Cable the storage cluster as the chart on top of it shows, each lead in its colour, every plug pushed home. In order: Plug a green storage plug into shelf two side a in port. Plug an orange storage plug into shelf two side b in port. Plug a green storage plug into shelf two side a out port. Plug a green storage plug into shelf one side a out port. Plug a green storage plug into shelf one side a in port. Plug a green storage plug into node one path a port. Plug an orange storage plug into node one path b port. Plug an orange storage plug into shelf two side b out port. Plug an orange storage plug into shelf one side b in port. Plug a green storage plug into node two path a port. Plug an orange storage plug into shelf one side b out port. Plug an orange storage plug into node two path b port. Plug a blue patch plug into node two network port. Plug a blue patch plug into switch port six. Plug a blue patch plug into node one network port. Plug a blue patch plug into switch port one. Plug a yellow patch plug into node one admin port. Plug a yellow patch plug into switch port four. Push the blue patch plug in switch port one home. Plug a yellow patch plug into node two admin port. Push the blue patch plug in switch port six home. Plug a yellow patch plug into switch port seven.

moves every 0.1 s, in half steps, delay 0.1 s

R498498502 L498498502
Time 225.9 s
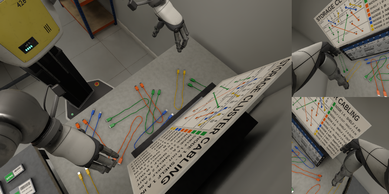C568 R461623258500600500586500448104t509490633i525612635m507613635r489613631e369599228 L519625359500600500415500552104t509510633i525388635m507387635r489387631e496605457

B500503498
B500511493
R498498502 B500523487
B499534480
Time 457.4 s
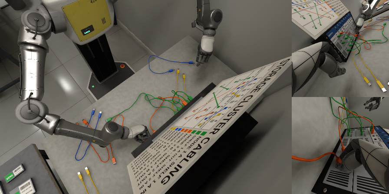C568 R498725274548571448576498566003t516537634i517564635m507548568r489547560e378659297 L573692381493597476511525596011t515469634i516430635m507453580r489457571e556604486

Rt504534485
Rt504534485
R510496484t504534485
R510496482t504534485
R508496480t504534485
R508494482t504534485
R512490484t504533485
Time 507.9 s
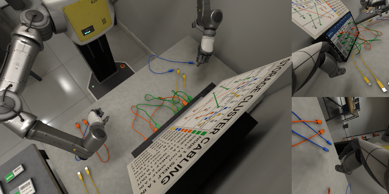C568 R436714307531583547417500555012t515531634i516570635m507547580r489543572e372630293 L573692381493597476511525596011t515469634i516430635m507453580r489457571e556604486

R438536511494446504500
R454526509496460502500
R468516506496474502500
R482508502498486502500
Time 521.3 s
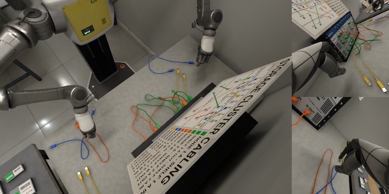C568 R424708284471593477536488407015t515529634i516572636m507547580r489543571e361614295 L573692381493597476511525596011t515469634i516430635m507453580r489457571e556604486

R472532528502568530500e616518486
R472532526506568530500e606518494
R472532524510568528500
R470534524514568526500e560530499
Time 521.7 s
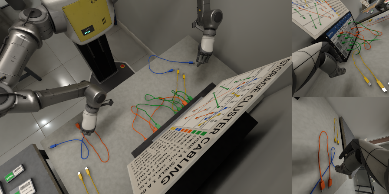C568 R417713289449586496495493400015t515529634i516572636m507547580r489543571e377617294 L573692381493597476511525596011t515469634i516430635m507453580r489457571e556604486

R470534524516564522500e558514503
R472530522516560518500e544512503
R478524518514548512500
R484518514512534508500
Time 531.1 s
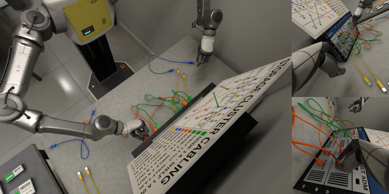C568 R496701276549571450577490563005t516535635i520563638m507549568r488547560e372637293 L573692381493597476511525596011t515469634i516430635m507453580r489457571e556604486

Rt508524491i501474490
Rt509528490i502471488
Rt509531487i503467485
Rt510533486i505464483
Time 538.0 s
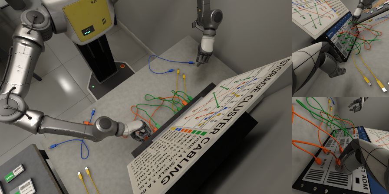C568 R497701275549571450577490563012t515531634i516570635m507547580r489544571e372636293 L573692381493597476511525596011t515469634i516430635m507453580r489457571e556604486

R470470528
R462464535502500502500
R462468531504502502500
R468480514506506504500
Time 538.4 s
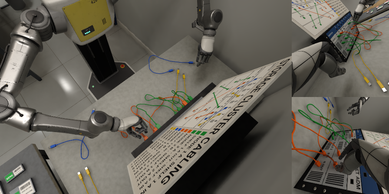C568 R491695280549572450578490562011t515531634i516570635m507547580r489544571e367630293 L573692381493597476511525596011t515469634i516430635m507453580r489457571e555604486

R472492500510508506500
R470496492514510506500
R456496487520516508500
R434494481530524512500
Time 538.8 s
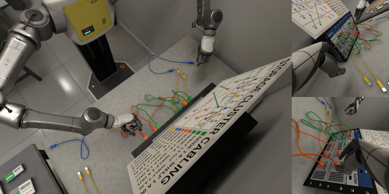C568 R485693281544576453581488557011t515531634i516570635m507547580r489544571e363623294 L574692381493597476511525596011t515469634i516430635m507453580r489457571e556604486

R414490475540530511500
R400490469546534511500
R397492465548536509500
R404494467546534505500e444488519
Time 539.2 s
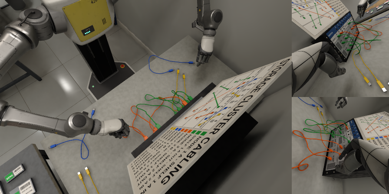C568 R467692277529591469592483534011t515531634i516570635m507547580r489544571e353612297 L573692381493597476511525596011t515469634i516430635m507453580r489457571e556604486

R418496473538526501500e448502517
R438498479528518500500e464502513
R460498489520512498500e480500508
R474498492512510500500e488502504
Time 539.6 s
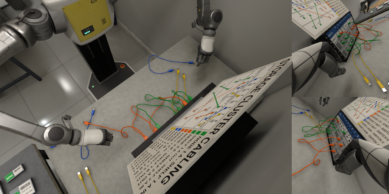C568 R449692272523597491597478509011t515531634i516570635m507547580r489544571e341611302 L573692381493597476511525596011t515469634i516430635m507453580r489457571e556604486

R472502496510514500500e484502506
R456506499510524498500
R448514509504538500500
R452522525494552506500
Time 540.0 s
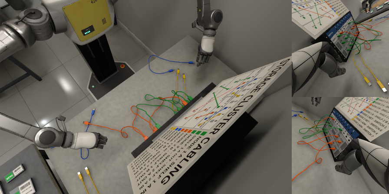C568 R442693271524597497597476495011t515531634i516570635m507547580r489544571e335611304 L574692381493597476511525596011t515469634i516430635m507453580r489457571e556604486

R463530539484562512500
R467534544480566518500
R469536544480568520500
R469538544482568524500
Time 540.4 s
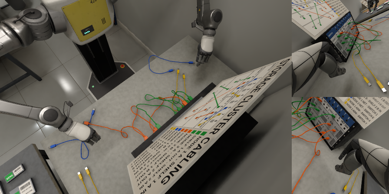C568 R432699277512598481588481456011t515531634i516570635m507547580r489544571e330609308 L573692381493597476511525596011t515469634i516430635m507453580r489457571e556604486

R469538542484568528500
R469538540486568530500e615540448
R469538540490568532500e625542452
R469538540494566532500e629538462
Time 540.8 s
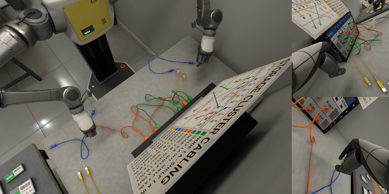C568 R424707285482594472558488419011t515531634i516570635m507547580r489544571e346614299 L573692381493597476511525596011t515469634i516430635m507453580r489457571e556604486

R471538538498566532500e630536474
R471538536502566532500e622526484
R470536534504562532500e600526491
R472532530506556528500e580522497
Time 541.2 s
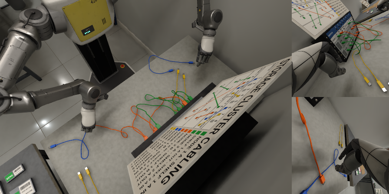C568 R416716293451587489514495401011t515531634i516570635m507547580r489544571e370621293 L573692381493597476511525596011t515469634i516430635m507453580r489457571e556604486

R476526524508546522500e564510501
R484518518506534514500e554492503
R492510510504520508500e540488503
R498504504502508504500
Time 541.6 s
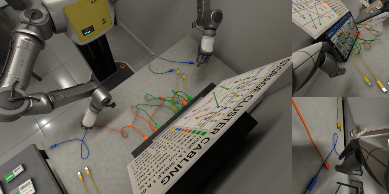C568 R410721299438578512480499402011t515531634i516570635m507547580r489544571e383623293 L573692381493597476511525596011t515469634i516430635m507453580r489457571e556604486

hold
hold
hold
hold
hold
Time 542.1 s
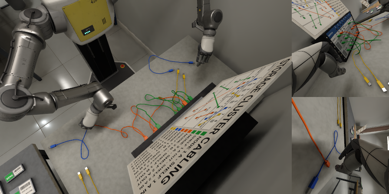C568 R410722300437576515477500403011t515531634i516570635m507547580r489544571e386623293 L573692381493597476511525596011t515469634i516430635m507453580r489457571e556604486

R500500500
hold
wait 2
R492516502502500498500t500498500i500502500
R486536504506500498500
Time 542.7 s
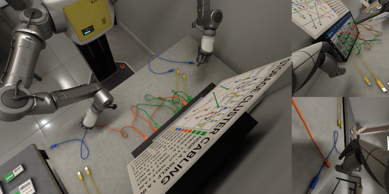C568 R410722300437576515477500403011t515531634i516570635m507547580r489544571e386623293 L573692381493597476511525596011t515469634i516430635m507453580r489457571e556604486

R480552504508502498500
R480556504510502496500
R486548504
R494534504
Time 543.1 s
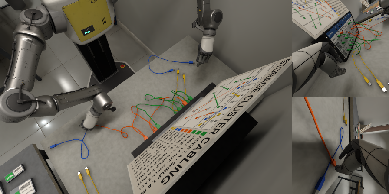C568 R407732301439576520476506403014t515529634i516572635m507547580r489544571e384629293 L573692381493597476511525596011t515469634i516430635m507453580r489457571e556604486

R498518502
hold
hold
hold
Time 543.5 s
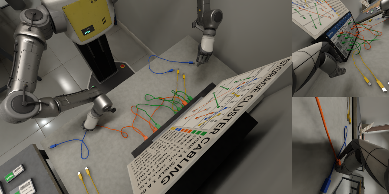C568 R407736301439577520476506403014t515529634i516571635m507547580r489544571e384633293 L573692381493597476511525596011t515469634i516430635m507453580r489457571e556604486

Rt500502500
Rt501505500i501497500
hold
hold
Rt500503500i500496500
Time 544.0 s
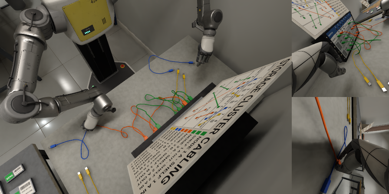C568 R407736301439577520476506403009t516533634i516571635m507547580r489544571e384633293 L573692381493597476511525596011t515469634i516430635m507453580r489457571e556604486

Rt500503500
Rt501503500i501496500
Rt501504500i501494500
hold
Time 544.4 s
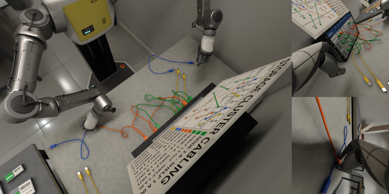C568 R407736301439577520476506403006t516536634i516570636m507547580r489544571e384633293 L573692381493597476511525596011t515469634i516430635m507453580r489457571e556604486

Rt500499500i501493500
Rt500504499i501492498
Rt501515495i503483494m500500497r500500497
Rt503525490i505474489
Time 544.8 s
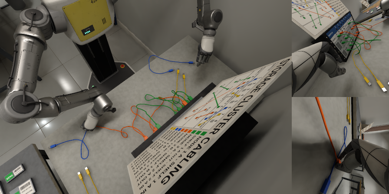C568 R407736301439577520476506403005t516537634i516569637m507547580r489544571e384633293 L574692381493597476511525596011t515469634i516430635m507453580r489457571e556604486

Rt502525490i505471488m500500496r500500497
Rt502523490m500500497r500500497
R500494504t502523490i504471488m500500497r500500497
R502486504t502523491m500500497r500500497
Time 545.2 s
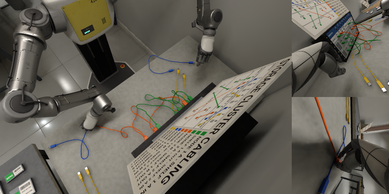C568 R406735301438576519475505403001t517541633i522568636m507547576r489544567e384632293 L573692381493597476512525596011t515469634i516430635m507453580r489457571e556604486

R500478502t502523490m500500497r500501497e500478502
R498472502t501517494i502479493m500500497r500501497e498474500
R498480502t500511497i502487496m500500497r500501497
Rt500511497m500500497r500501497
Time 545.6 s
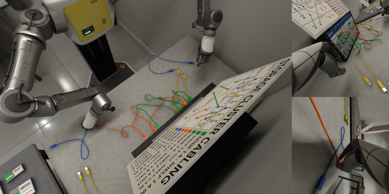C568 R407731301439577520476507403002t517539634i516567636m507548572r489545563e383628293 L574692381493597476511525596011t515469634i516430635m507453580r489457571e556604486

Rt499512496m500500497
R498500500t499513495m500501497r500501498
R498496500t499515495i503486496r500501499
R498478502t499516494i503484495
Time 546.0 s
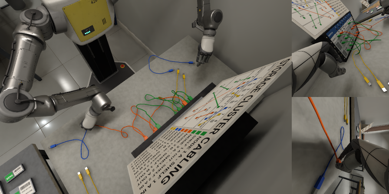C568 R407731301439577520476507403004t516538634i517567636m507548568r489546560e383628293 L574692381493597476511525596011t515469634i516430635m507453580r489457571e556604486

R502462502500496502500t499516494
R518456502500484502500t498516494
R536456499498468502500t498516494
R556454501498452502500t497516494
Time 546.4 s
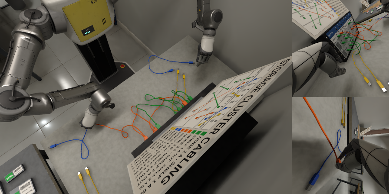C568 R411722301436576512488506401004t517538634i517567636m507549568r489546560e384622293 L573692381493597476511525596011t515469634i516430635m507453580r489457571e556604486

R572452501496440502500t497516494
R578450501496432500500t497518494i503482494e544468511
R578450501496430500500t497521492i503478492e532462510
R576450501496430498500t497525490i503475490e520460510
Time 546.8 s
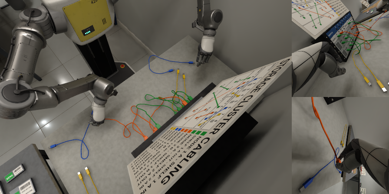C568 R425712299436575483530504405003t517538634i518567636m507549568r489546560e391617295 L574692381493597476511525596011t515469634i516430635m507453580r489457571e556604486

R574450499496430498500t498528488i503472488e508462510
R574450497496430498500t499531486i506469486
R574450497496430496500t499534483i506466483e464482499
R574450495496430494500t498534484i503467484e442498493
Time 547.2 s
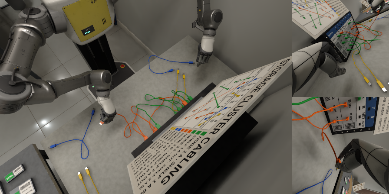C568 R443701298454574451574501432003t517539634i518566636m507548568r489546560e393608297 L574692381493597476511525596011t515469634i516430635m507453580r489457571e556604486

R572450493498430494500t498533484e430500493
R570452491498430494500t498533484e430488497
R570456491498428494500t498533484e436482503
R572464491498428492500t498533484e446486505
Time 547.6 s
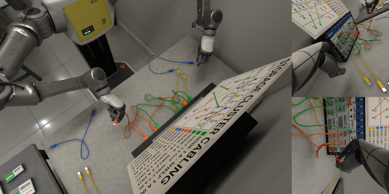C568 R461691296487574434597497478002t517539633i519567636m507548568r489547560e381606296 L573692381493597476511525596011t515469634i516430635m507453580r489457571e556604486

R572470489500428492500t497533484
R572478487502428494500t497533484
R570484485502430494500t497533484
R568488485502432492500t497533484
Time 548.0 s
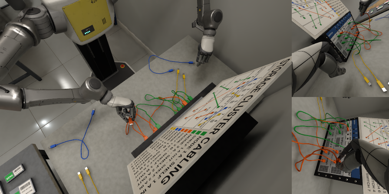C568 R482685294529573438593494536002t517539633i519567636m507548568r489547560e370605296 L573692381493597476511525596011t515469634i516430635m507453580r489457571e556604486

R564490483504438494500t497533484
R556496469504456496500t496533484
R549500459502474496500t496533484
R539504459502486498500t496533484
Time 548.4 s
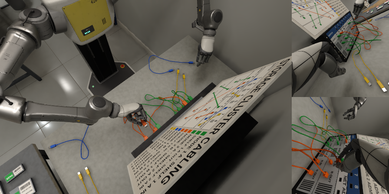C568 R496684289550573452576491565002t517539633i519566636m507548568r489547560e372616294 L573692381493597476511525596011t515469634i516430635m507453580r489457571e556604486

R528504468t496533484
R514500484500500498500t496533484
Rt494530486i503469486
R498498500t493522491i502477491m500501499
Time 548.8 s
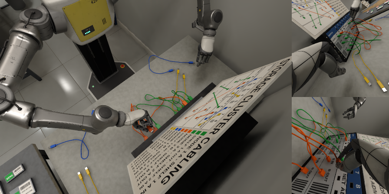C568 R500685284551573454574490566002t517539633i519566636m507548568r489547560e375619293 L574692381493597476511525596011t515469634i516430635m507453580r489457571e556604486

Rt495515494i501484494r500501499
Rt495515494
Rt495516494
Rt495516495m500499501r500500501
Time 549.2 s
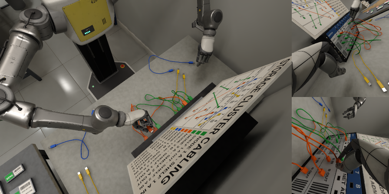C568 R500685284551572454574490566004t517538633i518566636m507549567r489547559e375620293 L573692381493597476511525596011t515469634i516430635m507453580r489457571e556604486

Rt495516495
Rt495517494i501485495r500499501
R498498498504502500500t495517494
R498496496508504500500t495517494
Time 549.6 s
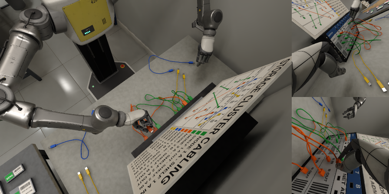C568 R500685284551573454574490566004t516537634i518566635m507548567r489547560e375620293 L573692381493597476511525596011t515469634i516430635m507453580r489457571e556604486

R500496494508504498500t495517494i502484495
R502496494506502498500t495517494
R504498492504502500500t495517494
R506498492t495517494
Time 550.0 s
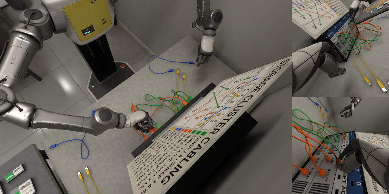C568 R501685283550575457576486564004t516537634i517566636m507548567r489547560e375621293 L573692381493597476511525596011t515469634i516430635m507453580r489457571e556604486

R506498492t495517494
R504498492t495517494
R502498494t495517494
Rt495521492i503481493
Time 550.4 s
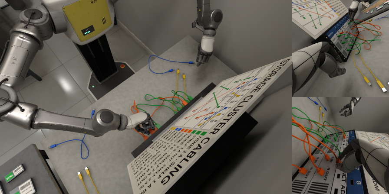C568 R502685281550575457576486564004t516538634i517566636m507548567r489547560e377621293 L573692381493597476511525596011t515469634i516430635m507453580r489457571e556604486

Rt496524490i504477491
Rt496527488i504474489
Rt496530487i503471487
Rt497532485i502469485
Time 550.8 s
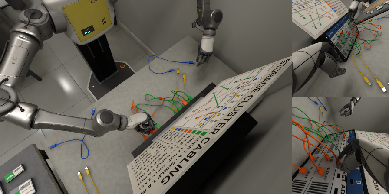C568 R502685281550575457576486563003t517539633i521566636m507548568r489547560e377621293 L573692381493597476511525596011t515469634i516430635m507453580r489457571e556604486

Rt497533484i501468484
R504500496t497533484i501468485
R506500492t497533484i503468484
R508500488t497532484
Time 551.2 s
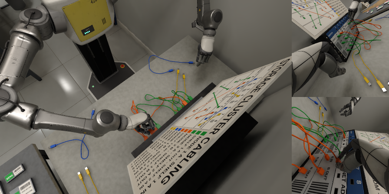C568 R502685281550575457576486564002t517539633i520566636m507548568r489547560e377621293 L573692381493597476511525596011t515469634i516430635m507453580r489457571e556604486

R512502484t496532485i503467484
Rt496532485
Rt496532485
Rt504532485i504466483
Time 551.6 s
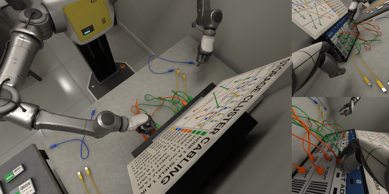C568 R503685280550575457576486564002t517539633i519566636m507548568r489547560e379622293 L573692381493597476511525596011t515469634i516430635m507453580r489457571e556604486

Rt504532485
Rt504532485
Rt504532486
Rt504532486
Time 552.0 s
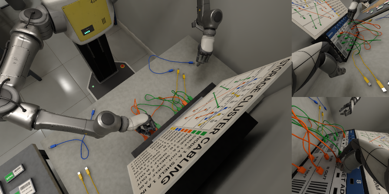C568 R503685280550575457576486564002t517539633i518566635m507548568r489547560e379622293 L573692381493597476511525596011t515469634i516430635m507453580r489457571e556604486

Rt504532486
Rt504532485i505467484
Rt504533485
Rt504533485
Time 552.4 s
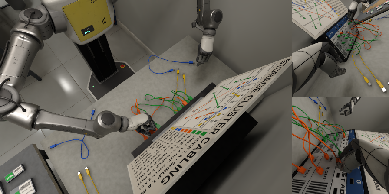C568 R503685280550575457576486564003t517539633i518566635m507548568r489547560e379622293 L573692381493597476511525596011t515469634i516430635m507453580r489457571e556604486

Rt504533485
Rt504533485
Rt504533485
R504502490t504533485
R506502488t504533485
R508502486t504533485
Rt504532485
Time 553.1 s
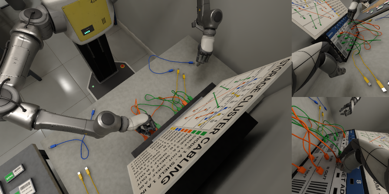C568 R503685280550575457576486564002t517539633i518566635m507548568r489547560e379622293 L573692381493597476511525596011t515469634i516430635m507453580r489457571e556604486

R508504486t504532485
Rt504532485
Rt504532485
R506502490t504532485
R498500498t504532485
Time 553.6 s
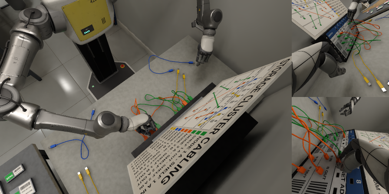C568 R503685280550575457576486564002t517539633i518566635m507548568r489547560e379622293 L573692381493597476511525596011t515469634i516430635m507453580r489457571e556604486

R494498504t504532485
R494498504t504532485
Rt504533485
Rt504533485
